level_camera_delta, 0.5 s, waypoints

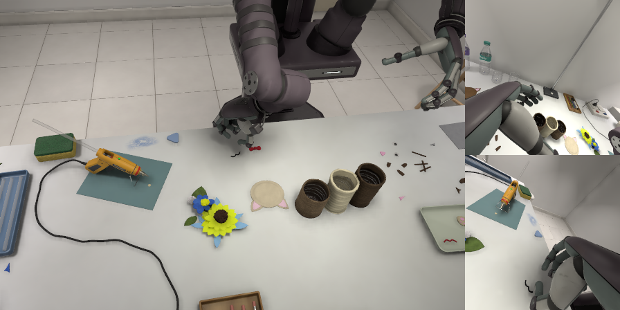R 37 667 599, 0 100 0, -85 0 52, 10, tips 16 23 122, 16 61 123, 6 35 80, -9 32 71, -22 31 62. L 406 444 599, -80 51 -32, -41 -8 91, 114, tips 15 24 137, 21 -109 141, 4 -109 141, -13 -110 136, -28 -111 118. Camera 722, 4 77 64, 100 -5 0

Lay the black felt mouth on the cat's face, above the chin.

R509544494501499502499t500500500i500500500m500500501r501500500l500500500 L500500500500500500500
